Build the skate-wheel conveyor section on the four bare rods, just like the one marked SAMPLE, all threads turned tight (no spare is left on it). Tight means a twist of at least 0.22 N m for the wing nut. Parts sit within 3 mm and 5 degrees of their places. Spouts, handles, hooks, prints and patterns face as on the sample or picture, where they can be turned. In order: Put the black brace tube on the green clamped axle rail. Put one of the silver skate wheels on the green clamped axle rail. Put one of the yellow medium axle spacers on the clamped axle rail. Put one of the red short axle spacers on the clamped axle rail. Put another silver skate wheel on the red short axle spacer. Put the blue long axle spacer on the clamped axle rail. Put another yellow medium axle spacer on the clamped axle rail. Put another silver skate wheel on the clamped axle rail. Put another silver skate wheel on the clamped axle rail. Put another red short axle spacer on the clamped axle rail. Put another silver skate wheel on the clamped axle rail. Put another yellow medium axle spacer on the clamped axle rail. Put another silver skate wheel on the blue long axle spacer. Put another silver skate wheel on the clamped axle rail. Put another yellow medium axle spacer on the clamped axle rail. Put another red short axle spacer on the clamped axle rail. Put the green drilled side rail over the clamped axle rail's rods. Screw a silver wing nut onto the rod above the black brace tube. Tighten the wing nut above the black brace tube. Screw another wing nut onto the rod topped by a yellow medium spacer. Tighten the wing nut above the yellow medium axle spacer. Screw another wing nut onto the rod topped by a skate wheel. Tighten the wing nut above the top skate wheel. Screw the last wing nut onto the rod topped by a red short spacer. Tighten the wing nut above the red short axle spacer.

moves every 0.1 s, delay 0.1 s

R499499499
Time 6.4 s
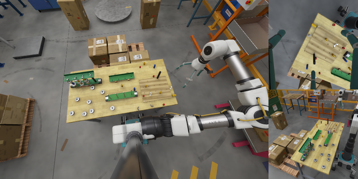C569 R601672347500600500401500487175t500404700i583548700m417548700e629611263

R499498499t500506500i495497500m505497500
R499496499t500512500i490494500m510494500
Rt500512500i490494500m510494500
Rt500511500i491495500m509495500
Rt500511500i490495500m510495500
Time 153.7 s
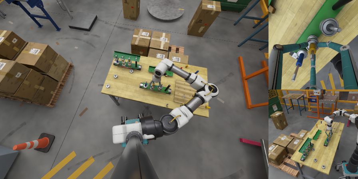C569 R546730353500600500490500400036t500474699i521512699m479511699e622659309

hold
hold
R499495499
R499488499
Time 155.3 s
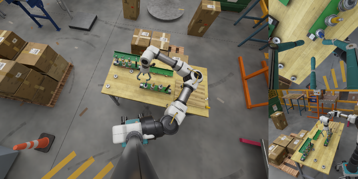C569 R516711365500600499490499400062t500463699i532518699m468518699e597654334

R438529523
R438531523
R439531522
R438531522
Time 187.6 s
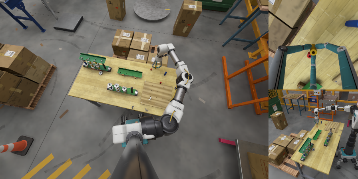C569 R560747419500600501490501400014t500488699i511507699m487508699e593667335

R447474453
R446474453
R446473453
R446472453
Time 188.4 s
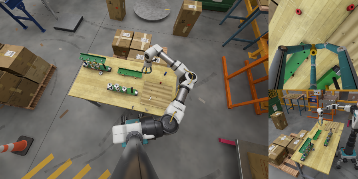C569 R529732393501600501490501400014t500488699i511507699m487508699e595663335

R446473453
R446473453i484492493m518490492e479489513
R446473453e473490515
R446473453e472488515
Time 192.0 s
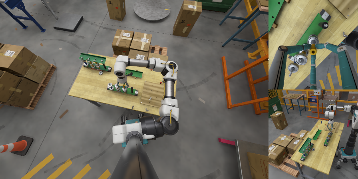C569 R473714344500600500490500400014t500487699i511507699m487507699e560652349

R499526498
R499517499
R499509498
hold
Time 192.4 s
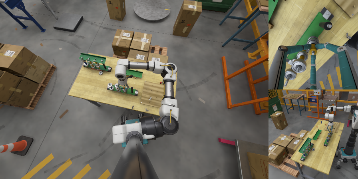C569 R473723344500600500490500400014t500487699i511507699m487507699e561657349

hold
hold
hold
Rt500504499i495497499m507497498
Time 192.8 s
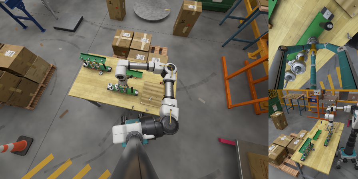C569 R473724344500600501490501400014t500487699i511507699m487507699e561658349

R499499499t500501500i500500501m500500501
Rt500499500i501501500m499500500
Rt500498500m499501500
Rt500498500i502501499m499501499
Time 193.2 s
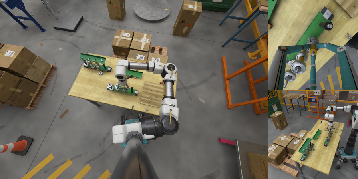C569 R473724344500600501490500400017t500486700i512508700m486508699e561658349

Rt500497500i502501500m498501500
Rt500492500i507504500m493504500
Rm494503500
Rm497502500
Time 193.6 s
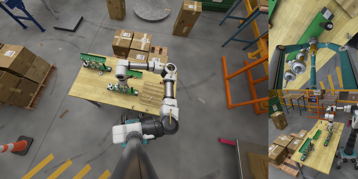C569 R473724344500600500490500400029t500480700i517510699m481511699e561658349

hold
R499495499
R499488499
R499476499
R499461499
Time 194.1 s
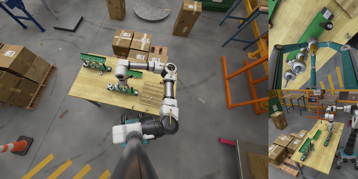C569 R473724344500600500490500400034t500477700i520512699m480512699e561657349

R507457506
R520464519
R534482532
R544501541
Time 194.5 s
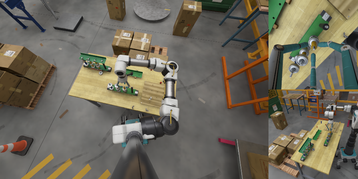C569 R475712346500600501490501400034t500477700i520512699m480512699e563651349

R548516545
R549524546
R548527546
R548527546
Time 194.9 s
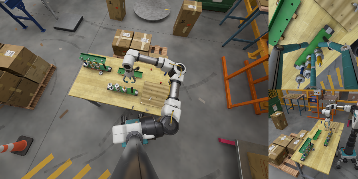C569 R488714360499600500490500400034t500477700i520512699m480512699e575653346

R548527547
R549527547
R549527547
R549527547
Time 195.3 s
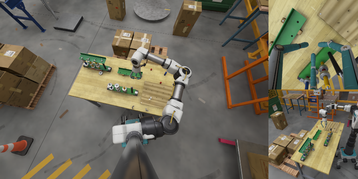C569 R503723374499600500490500400034t500477700i520512699m480512699e586657341

R549527546
R549527546
R549527546
R549527546
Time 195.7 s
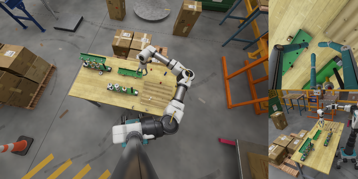C569 R519732389499600500490500400034t500477700i520512699m480512699e592661338

R548526547
R549527547
R547526545
R545524542
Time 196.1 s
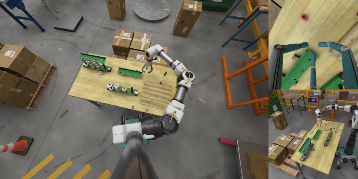C569 R534741404499600500490500400034t500477700i520512699m480512699e593664336

R538520535
R529515527501500499500
R518509518
R510504510
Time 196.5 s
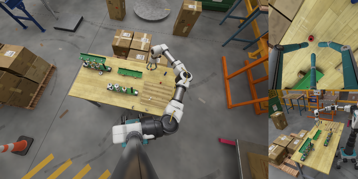C569 R547748416499600500490500400034t500477700i520512699m480512699e589666337

R504501503
hold
hold
hold
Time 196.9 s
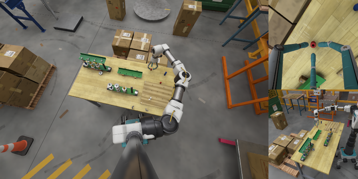C569 R550750419500600500490500400034t500477700i520512699m480512699e588667338

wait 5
R498502499
R498506499
R498512499
R499517498
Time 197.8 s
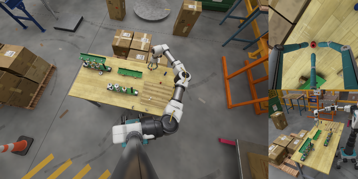C569 R549751419500600500490500400034t500477700i520512699m480512699e588667338

R499517498
R499514498
R499508499
hold
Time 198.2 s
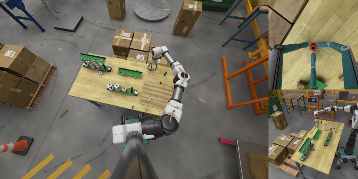C569 R549756419500600500490500400034t500477700i520512699m480512699e587669338

hold
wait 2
Rt500503500i498498500m501499501
Rt500506500i496497500m503498501
Rm504498500
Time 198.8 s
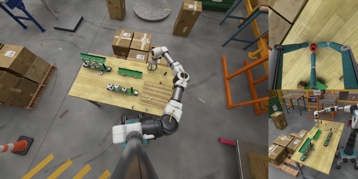C569 R549757419500600500490500400033t500478700i519512699m480512699e587670338

Rt500505500i496498500m505497500
Rt500505500i496498500m505497500
Rt500505500i496498500m504497500
Rt500506500i496498500m505497500
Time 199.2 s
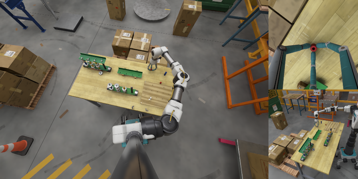C569 R549757419500600500490500400020t500485700i514508699m485509700e587670338

Rt500502499i499499499m502499499
Rt500506498i492495497m508495497
Rt500511496i486491494m515491494
Rt500514495i482489493m518490493
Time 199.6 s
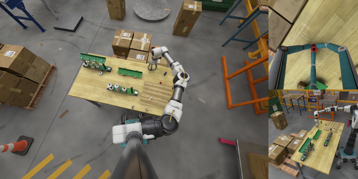C569 R549757419500600500490500400016t500488700i513508699m487508700e587670338

R499494498
R498488498m517491493
R494480496
R487474492
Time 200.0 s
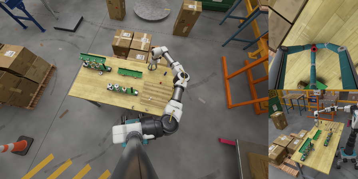C569 R549756419500600500490500400013t500489699i513508699m488507699e587670338

R473472483
R459472475
R448473468e498489503
R442474465
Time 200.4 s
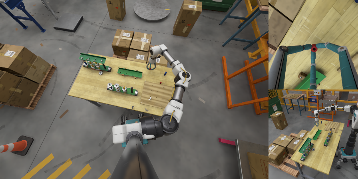C569 R543748415500600501490501400013t500489699i513508699m488507699e589667338

R440474464
R440475464m518492493
R440475464
R440475464
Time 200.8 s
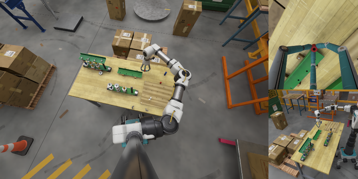C569 R525741405500600501490501400013t500489699i513508699m488507699e586663340

R439476463
R440475464
R440476464
R440476464
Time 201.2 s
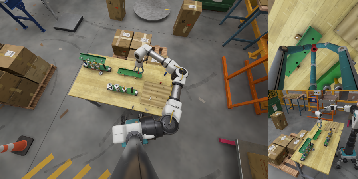C569 R507733394500600501490501400013t500489699i513508699m489507699e580661343

R440476464
R439476464499500501500
R440476463
R440476463
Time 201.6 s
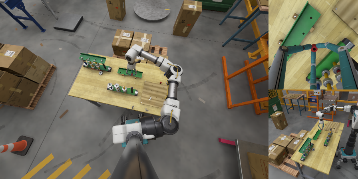C569 R488726383500600501490501400013t500489699i513508699m489507699e569658347

R440476464
R440476464
R439476464
R440476463
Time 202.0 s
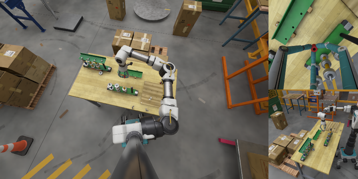C569 R470719373500600500490500400013t500489699i513508699m489507699e555655350

R440476464
R441476464
R443479466t500511496m518493493
R448483468
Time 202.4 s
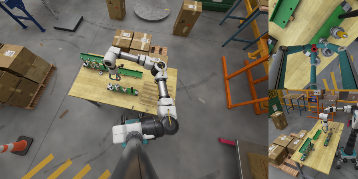C569 R452712362500600500490500400013t500489699i513508699m489507699e539651350

R458489474
R469495480
R481498488i481490492m517492493
hold
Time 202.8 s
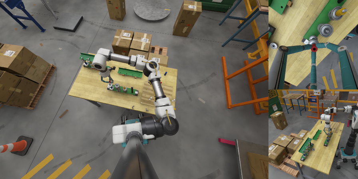C569 R438708354500600500490500400014t500489699i513507699m489508699e526649349

hold
hold
hold
hold
hold
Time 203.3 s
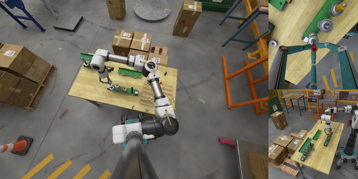C569 R436708352499600500490500400013t500489699i513508699m489508699e524648348

R500500499
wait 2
R499503500
R499506501
R499509502
R499510501
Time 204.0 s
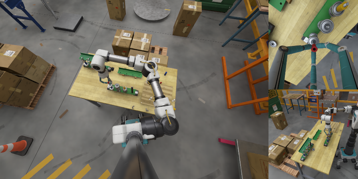C569 R436709353500600500490500400013t500489699i513508699m489508699e524649348

R499512500
R499514499t501510496i480491492
R499518499
R499521499
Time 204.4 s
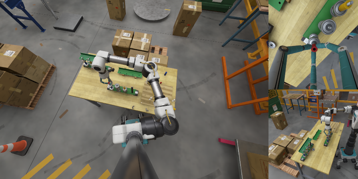C569 R436713353500600500490500400013t500490699i513508699m489508699e524651348

R499520499
R499517499
hold
R499505498
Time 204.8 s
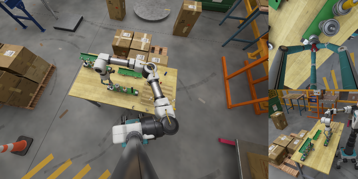C569 R436719353500600500490500400013t500490698i513509699m489507699e524654348

hold
hold
Rt501510497i481489492
R499500499
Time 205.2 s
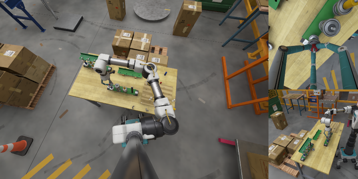C569 R436720353499600500490500400013t500489698i512508699m489507699e524655349

Rt501507498i485492494m513495495
Rt500503499i495498498m504498498
Rt500500499i500501500m499500500
Rt500499500i501501500m499501500
Rt500498500i502501500m499501500
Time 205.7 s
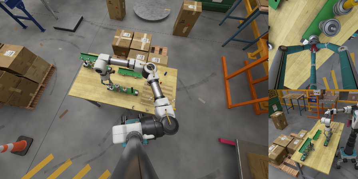C569 R436720353500600500490500400016t500488699i513509699m487508699e524655349

Rt500498500i502501500m499501500
Rt500494500i505503500m496503500
Rt500493500i504502500m495503500
Rt500494501i503501500m496502500
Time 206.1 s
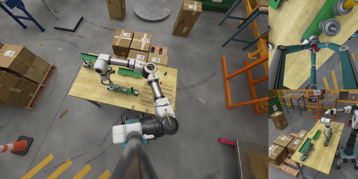C569 R436720353500600500490500400020t500486699i515510699m486509699e525655348

hold
R499498499
R499492499t500499500
R500484500
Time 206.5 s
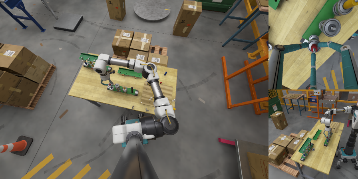C569 R436720353500600500490500400031t500479700i519511699m481511699e525655348

R505474506501497500500
R513469515501493500500
R524480528501487499500
R534497539500483499500
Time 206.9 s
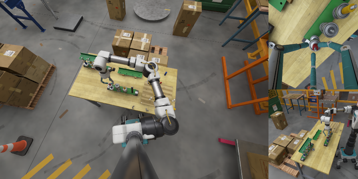C569 R438713356499600500494500400031t500478699i519511699m481511699e526652349

R539514546500479499500
R542523549500478500500
R542527550500478500500
R542528550500478500500
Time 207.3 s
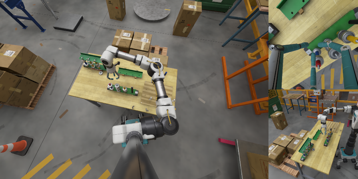C569 R450716370500600500516500401031t500478699i519511699m481511699e535652350

R542529550500478500500
R542529550501478500500
R542529550501478500500
R542529549501477499500
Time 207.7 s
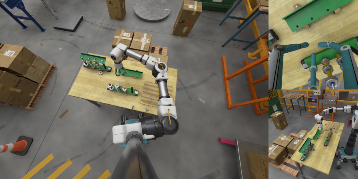C569 R463726386499600500538500408031t500478699i519511699m481511699e544656350

R542529550501477499500
R542529549501478499500
R540527546501479500500
R536524542501481500500
